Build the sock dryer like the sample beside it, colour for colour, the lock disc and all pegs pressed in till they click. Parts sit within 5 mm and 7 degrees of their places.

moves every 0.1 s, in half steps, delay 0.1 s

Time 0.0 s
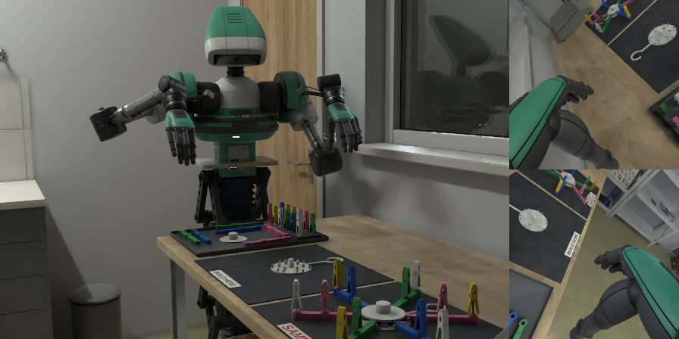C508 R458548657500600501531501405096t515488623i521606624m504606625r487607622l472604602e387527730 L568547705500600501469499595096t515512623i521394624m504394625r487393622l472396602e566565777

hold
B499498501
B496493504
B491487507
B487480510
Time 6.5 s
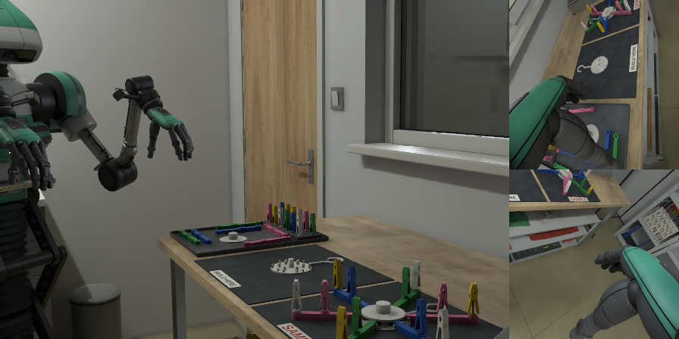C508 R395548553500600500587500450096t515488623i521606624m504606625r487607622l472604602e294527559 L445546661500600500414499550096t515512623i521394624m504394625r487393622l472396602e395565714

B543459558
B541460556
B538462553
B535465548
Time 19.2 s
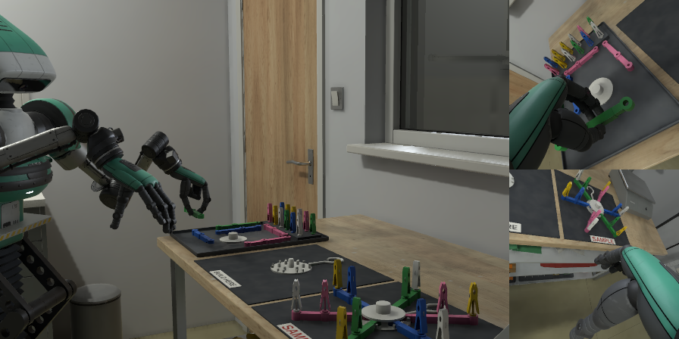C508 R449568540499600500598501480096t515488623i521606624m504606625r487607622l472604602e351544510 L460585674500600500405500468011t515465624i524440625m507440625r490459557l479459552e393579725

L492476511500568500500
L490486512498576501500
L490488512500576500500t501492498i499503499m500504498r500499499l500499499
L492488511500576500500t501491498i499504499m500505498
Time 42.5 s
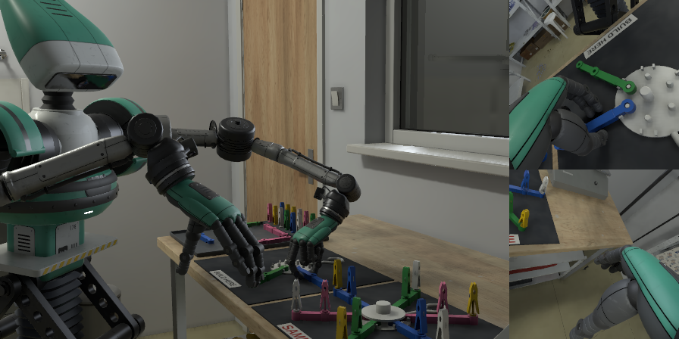C508 R492568460499600500594501466096t515488623i521606624m504606625r487607622l472604602e391544446 L534610594498600500590502544027t515474625i524432625m507433625r490459564l479461558e492534639

L498482501
L498460501r500501501l500500501e498474510
L501434502502500499500
L498414505501496497500
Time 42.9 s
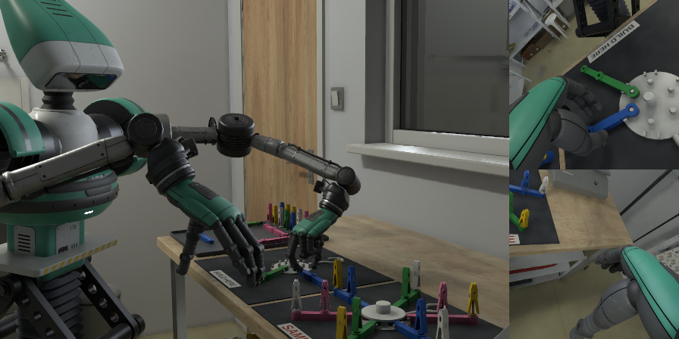C508 R492568460499600500594501466096t515488623i521606624m504606625r487607622l472604602e391544446 L534601594498600500590502544027t515474625i524432625m507433625r490460566l479461559e492529641

L497408512501488497500
L495420531499474498500e476462556
L493446554500458500500
L489470574500442500500
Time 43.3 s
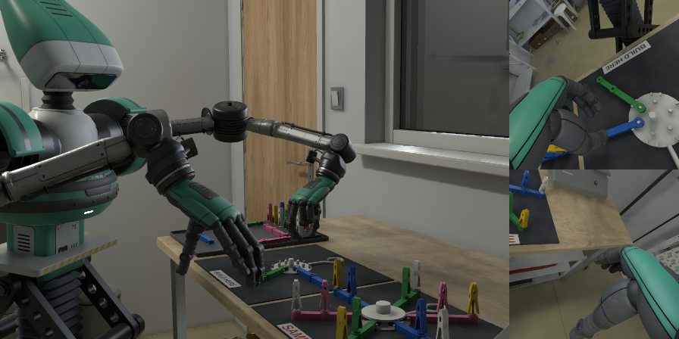C508 R492568460499600501594501466096t515488623i521606624m504606625r487607622l472604602e391544446 L533586598500600500582500557027t515474625i524432625m507433625r490460566l479461560e488523649

L488488586500430500500
L487496593498426501500
L488500595498424501500
L488500595500424500500
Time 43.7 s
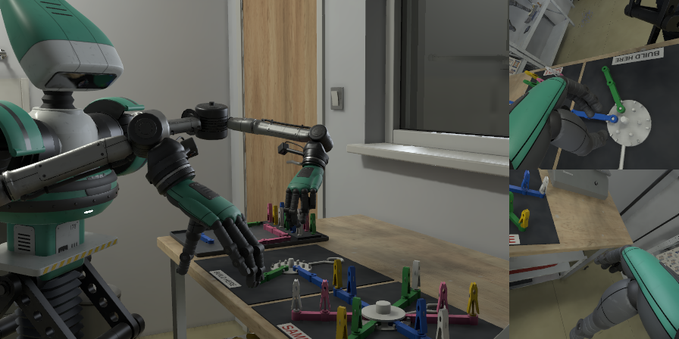C508 R492568460499600501594501466096t515488623i521606624m504606625r487607622l472604602e391543446 L531583620500600500536500593027t515474625i524432625m507433625r490460566l479461560e469525676

L487500593500424500500
L487500593500422500500
L488500595500422500500e399540545
L486498596500424500500e405544533
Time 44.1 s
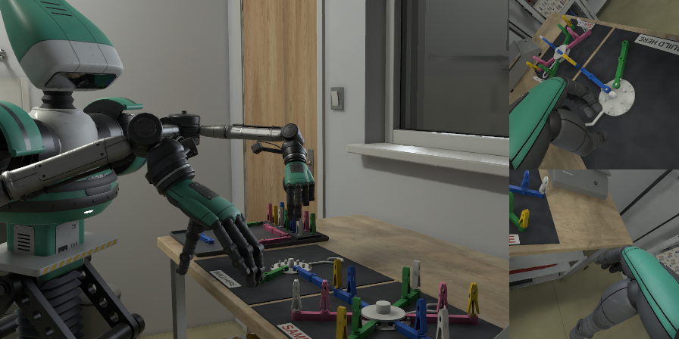C508 R492568460499600501594501466096t515488623i521606624m504606625r487607622l472604602e391544446 L528584641501600500478500598027t515474625i524432625m507433625r490460566l479461560e447532689

L487500593501424502500e407542523
L487500593500424500500
L487500593500424500500
L487500593501424502500
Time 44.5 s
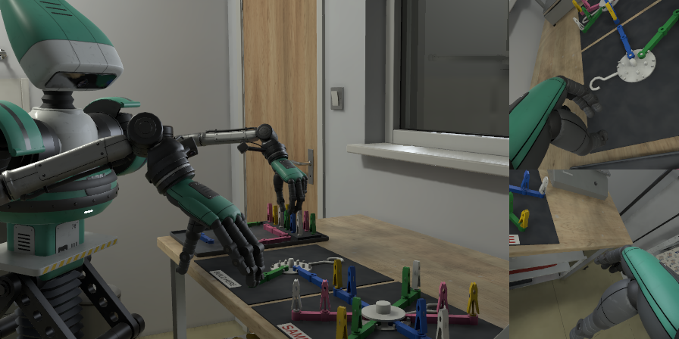C508 R492568460499600500594501466096t515488623i521606624m504606625r487607622l472604602e391543446 L525584661500600500429500570027t515474625i524432625m507433625r490460566l479461560e428540693

L489498592500424500500
L489500592500422500500e448508499
L488500595500422500500e456508497
L487500593500424500500e463498498
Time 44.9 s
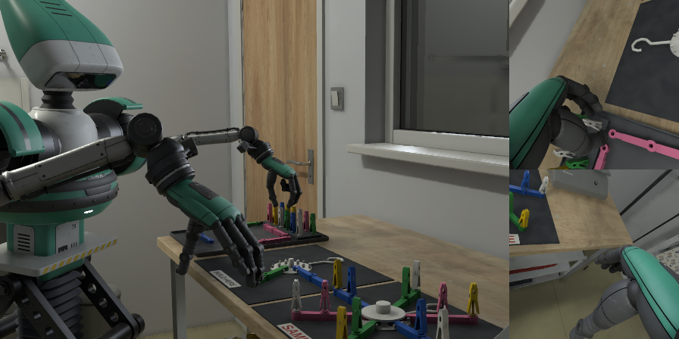C508 R492568460499600500594501466096t515488623i521606624m504606625r487607622l472604602e391544446 L523584682500600500402500519027t515474625i524432625m507433625r490460566l479461560e416541693

L489500592500424500500e475492499
L489506583501432502500e488498499
L491514569501444502500
L494522547501460502500
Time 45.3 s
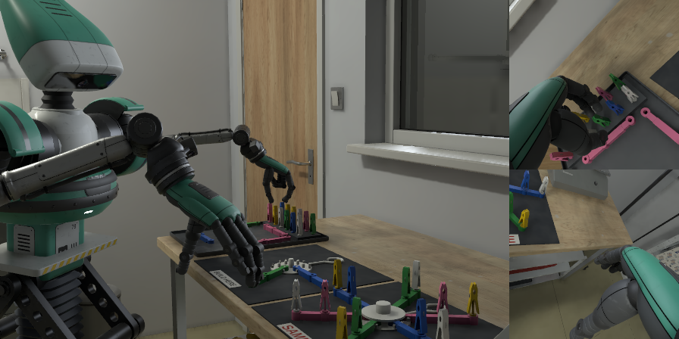C508 R492568460499600500594501466096t515488623i521606624m504606625r487607622l472604602e391544446 L520585700500600499405500469027t515474625i524432625m507433625r490460566l479461560e412540693

L499520525500476500500
L501514511
L499508503503496501500
hold
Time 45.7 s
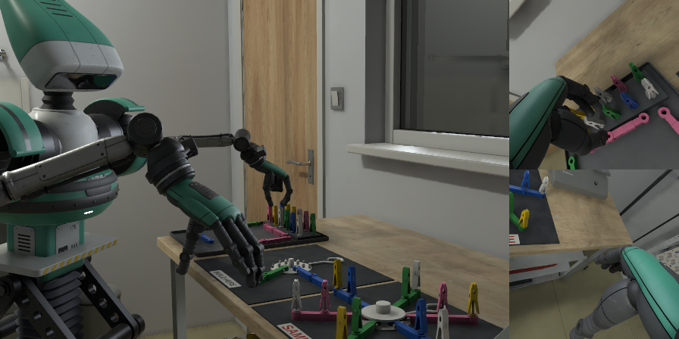C508 R492568460499600500594501466096t515488623i521606624m504606625r487607622l472604602e391544446 L520588703500600500409500459027t515474625i524432625m507433625r490460566l479461560e412540693

L500500500500500500500
hold
hold
Lt504498500i500496501m500499500
Lt527486497i501481501m500488503r500501504l500500501
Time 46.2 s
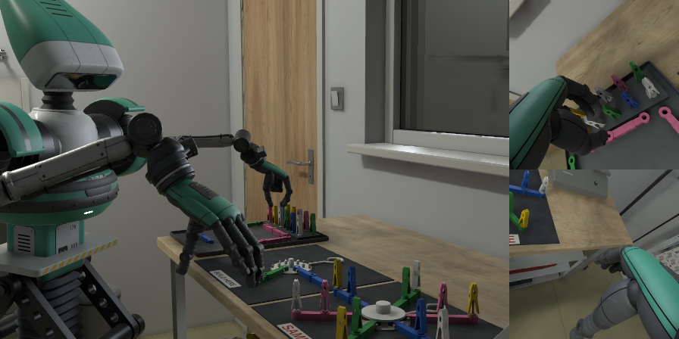C508 R492568460499600500594501466096t515488623i521606624m504606625r487607622l472604602e391544446 L520588703500600500409500458027t515474625i524432625m507433625r490460566l479461560e412540693

Lt546467485i502454493m500456502r498491534l500500514
Lt545450469i502435475m499438492r493450554l492478540
Lt520443458i501450474m498434475r493406531l481435536
Lt496453462i500478484m498459476r494407494l480420507
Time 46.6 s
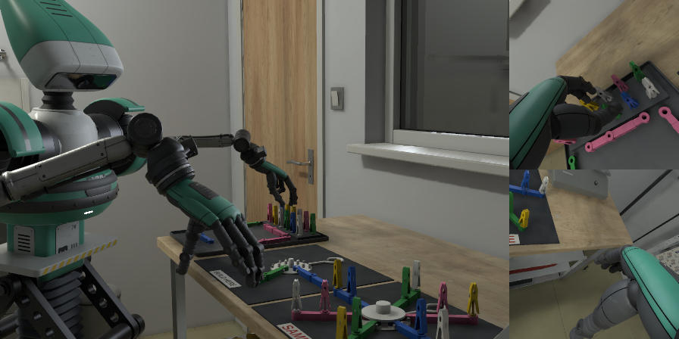C508 R492568460499600500594501466096t515488623i521606624m504606625r487607622l472604602e391544446 L520588703500600500409500458043t568434603i527373612m506378624r486432616l476452592e412540693

Lt486472479i500492492l489445488
Lt494491493i500498498m499497497r500483487l498481489
Lt495503506i501505505m499525517r501506505l501499500
Lt493511514i502516514m500581517r503549522l503521512
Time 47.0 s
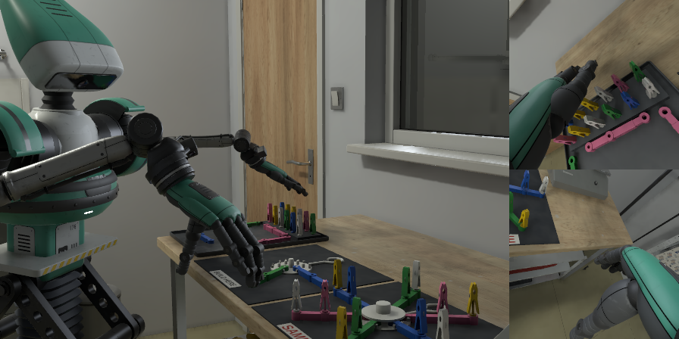C508 R492568460499600500594501466096t515488623i521606624m504606625r487607622l472604602e391544446 L520588703500600500409500458028t560398575i527360600m504351606r482357600l460383591e412540693

Lt483517517i502521516m501604476r506594501l512564506
Lt474517514i501522514m501575440r507590452l516576472
Lt477510506i501513507r505551442l512551452
Lt486506500i500507503l508515464
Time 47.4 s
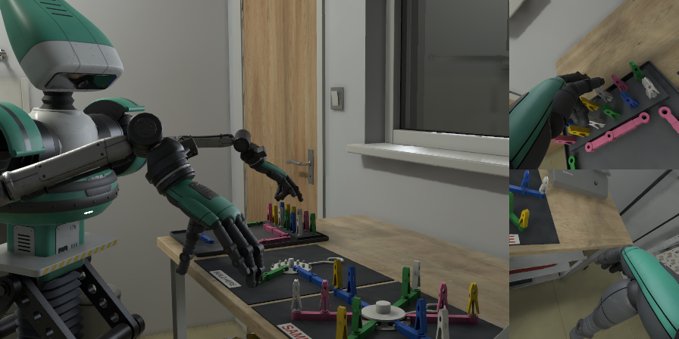C508 R492568460499600500594501466096t515488623i521606624m504606625r487607622l472604602e391544446 L520588703500600500409500458000t543416597i529385619m505460576r490462582l473460582e412540693

Lt496506496i500504502m500500494r500500491
Lt502506498r500499495l501499495
L489502501t501504500r500498496l500499496
L470504503
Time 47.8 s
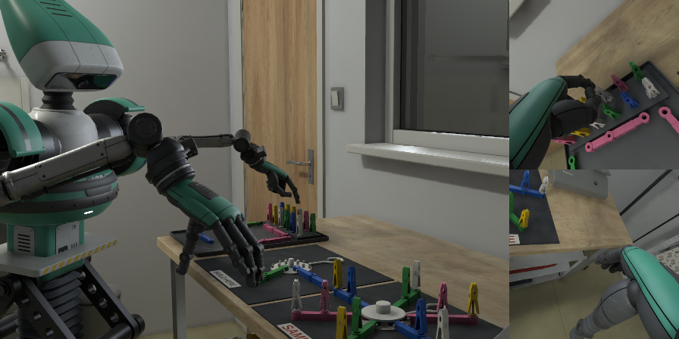C508 R492568460499600500594501466096t515488623i521606624m504606625r487607622l472604602e391544446 L520588703500600500409500458000t533420595i529390621m505460564r490463561l478463556e411540693

L450512507t499502500
L429522510e436516482
L434534510
L457546508
